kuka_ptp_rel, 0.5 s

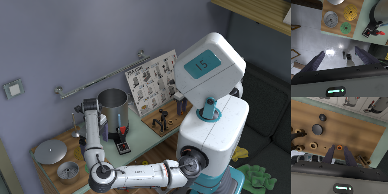R joints 75 83 -100 107 -99 67 -141, 356 -444 32, -1 0 -100, -23 -97 0, 39. L joints 104 46 -87 94 -79 102 -130, 478 240 291, 0 0 -100, 0 -100 0, 128. Torso joints 365. Base. Camera -160 923 1384, 37 -66 -65, -86 -51 1

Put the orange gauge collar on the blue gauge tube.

R: PTP_REL {A1 -1.00, A2 -0.56, A3 -0.51, A4 -0.62, A5 -0.54, A6 -1.42, A7 0.21}
